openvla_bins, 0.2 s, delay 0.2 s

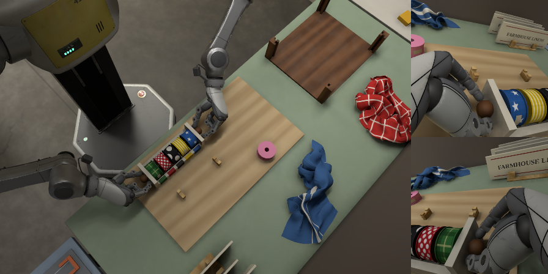R -195 133 1053, 54 -27 79, 70 67 -25, 16, tips 15 28 134, 16 73 135, 7 47 73, -11 46 65. L -18 -25 1115, -58 70 42, -69 -69 20, 16, tips 15 -28 134, 17 -73 135, 7 -46 75, -11 -44 67. Base. Camera 1093, 0 -35 -94

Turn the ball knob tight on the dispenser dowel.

128 127 128 106 147 120 38 128 128 128 128 128 128 127 128 129 128 128 128 128 129 128 151 109 134 40 128 128 128 128 128 128 128 128 128 128 128 128 128 128 128
